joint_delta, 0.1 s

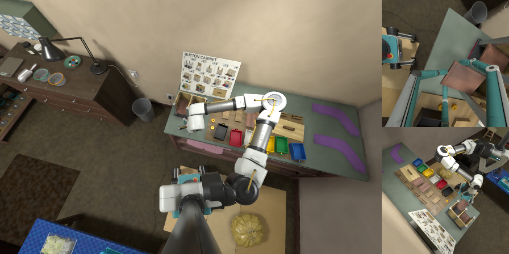R joints 103 36 -108 124 -106 70 -63, 440 -34 79, 26 10 -96, 88 -43 19, 55, tips 0 1 197, 44 24 200, -44 24 200. Torso joints 331. Base. Camera 96 -12 1032, 35 -3 -94, -9 -100 0

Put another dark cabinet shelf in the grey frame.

R506440485399567558426485t500503499i481496498m519496498 B500500500
